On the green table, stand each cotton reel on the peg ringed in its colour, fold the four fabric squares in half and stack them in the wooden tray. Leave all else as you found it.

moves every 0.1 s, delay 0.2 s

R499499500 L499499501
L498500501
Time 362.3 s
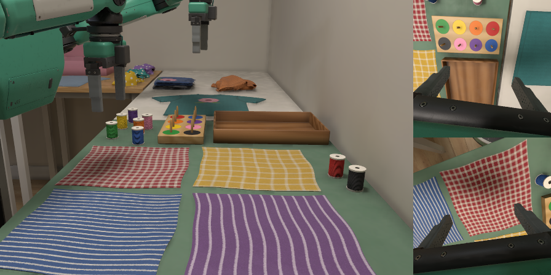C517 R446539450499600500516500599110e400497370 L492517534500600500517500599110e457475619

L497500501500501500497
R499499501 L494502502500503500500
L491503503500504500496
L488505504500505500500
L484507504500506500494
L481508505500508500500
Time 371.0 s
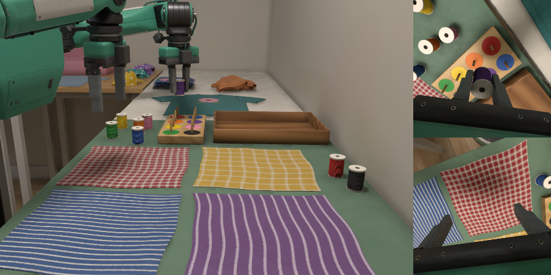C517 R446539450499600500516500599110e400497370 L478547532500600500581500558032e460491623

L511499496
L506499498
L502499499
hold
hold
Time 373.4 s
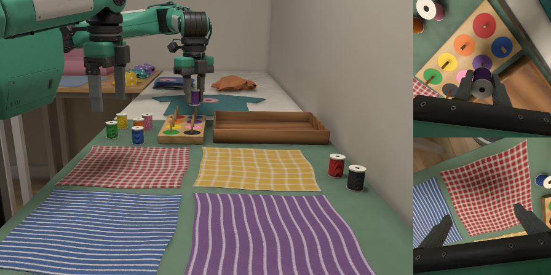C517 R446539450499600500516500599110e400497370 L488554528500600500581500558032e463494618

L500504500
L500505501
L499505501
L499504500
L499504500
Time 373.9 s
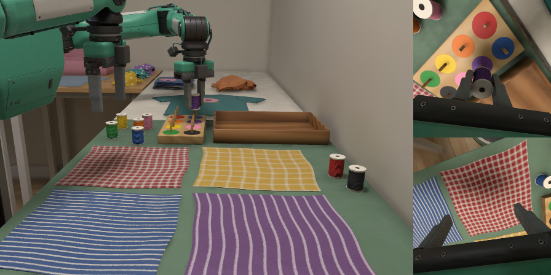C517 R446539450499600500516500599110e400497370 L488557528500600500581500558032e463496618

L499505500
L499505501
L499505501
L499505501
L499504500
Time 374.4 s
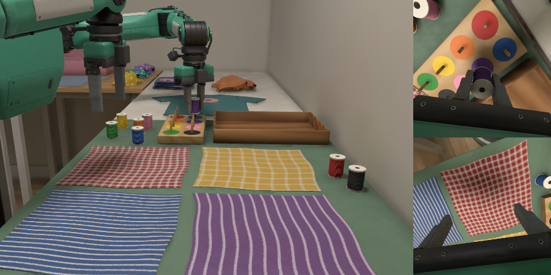C517 R446539450499600500516500599110e400497370 L488560528500600500581500558032e463498618

L499504500
L499505501
L499505501
L499505500
L500505500
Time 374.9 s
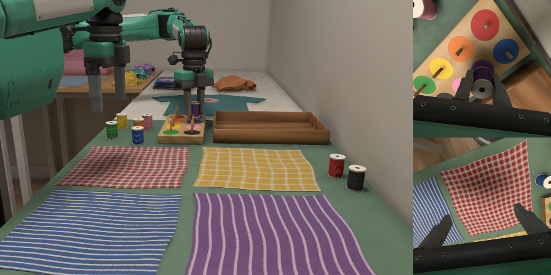C517 R446539450499600500516500599110e400497370 L488563528500600500581500558032e464499618

L500504501
L499503501
L499502500
L499501500
hold
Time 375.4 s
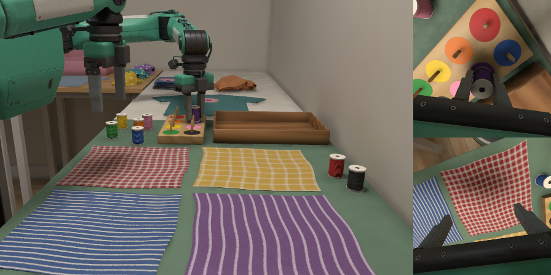C517 R446539450499600500516500599110e400497370 L488566528500600500581500558032e464501618

hold
L499499501500500500517
hold
hold
hold
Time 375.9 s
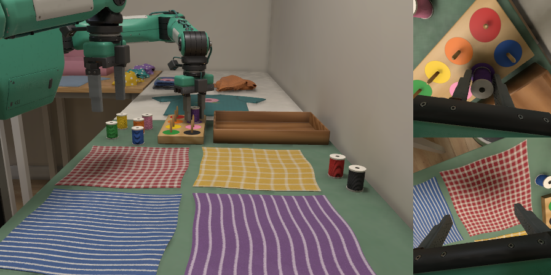C517 R446539450499600500516500599110e400497370 L488566528500600500581500558047e464501618

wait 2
L499497500
L499494500
L499489500e500493499
L499484501e500490498
L499478501e499489500
L497474500
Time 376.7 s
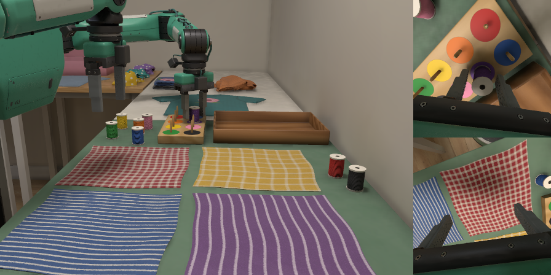C517 R446539450499600500516500599110e400497370 L488564528500600500581500558049e464499618

L490475501
L480479501
L473488501
L468497502500500500503
L467501502e497498506
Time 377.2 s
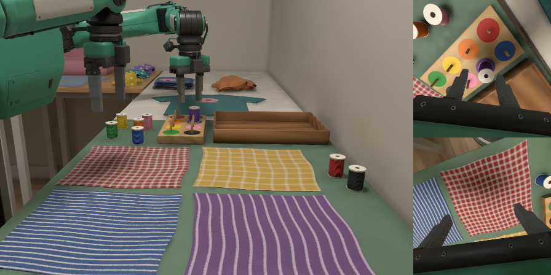C517 R446539450499600500516500599110e400497370 L483552528500600500581500558049e462493619

L466502501e498498503
L466501501e498498504
L467502502
L468505502
L470510501
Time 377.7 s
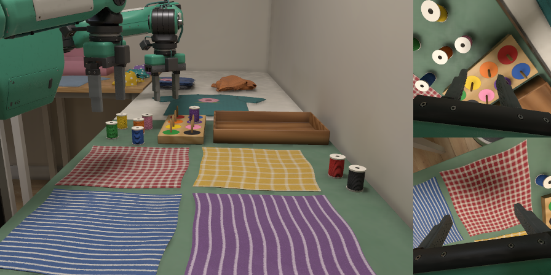C517 R446539450499600500516500599110e400497370 L465552529500600500581500558052e461492622

L479519501
L488527501
L495529501
L498527500e503513497
L499522500
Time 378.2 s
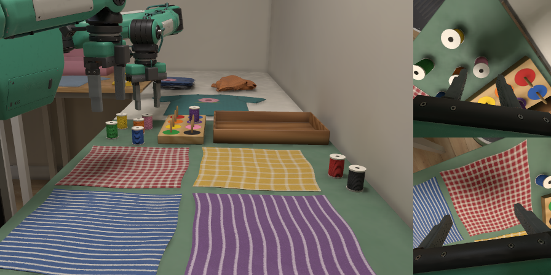C517 R446539450499600500516500599110e400497370 L452562530500600500581500558052e462498622

L499517501
L500511501
L500506500
hold
hold
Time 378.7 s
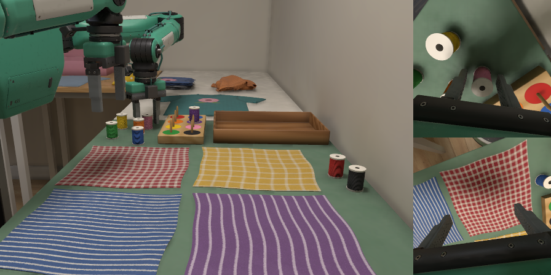C517 R446539450499600500516500599110e400497370 L452572530500600500581500558052e462502621

L499499501500500500494
hold
L499499501500500500494
L499499500
L499499500500500500494
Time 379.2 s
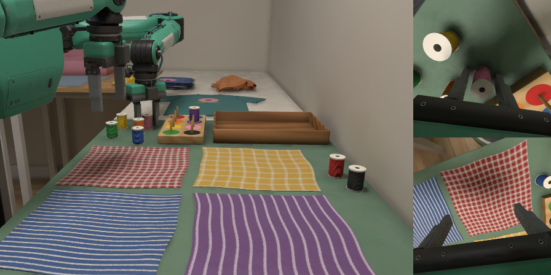C517 R446539450499600500516500599110e400497370 L452573530500600500581500558046e462502621

hold
L499499500500500500494
hold
L500500501500500499494
hold
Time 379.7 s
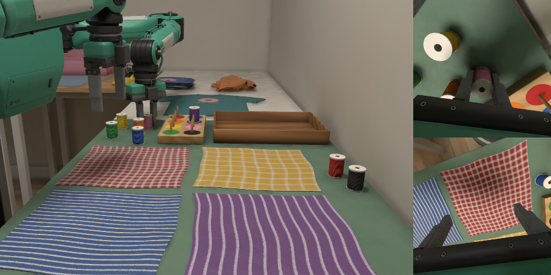C517 R446539450499600500516500599110e400497370 L452572530500600500581500558030e462502621

hold
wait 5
L499497500
L499493500
L499487500
L499482501
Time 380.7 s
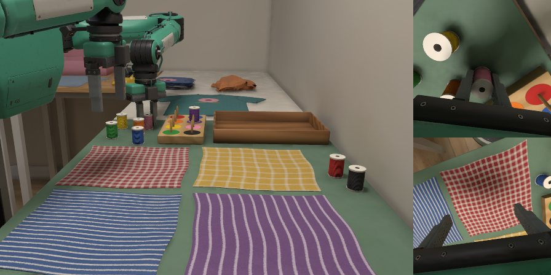C517 R446539450499600500516500599110e400497370 L452572530500600500581500558030e462502621

L499475501
L500469500
L502467499e497481502
L506468497e498482500
L515474493e501489495
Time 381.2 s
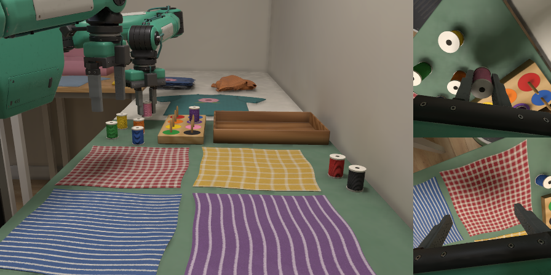C517 R446539450499600500516500599110e400497370 L452561530501600500581500558030e462496622

L523482490e504494491
L528491488e505497488
L531497487500500500500e506500486
L531499487e506501486
L531498487
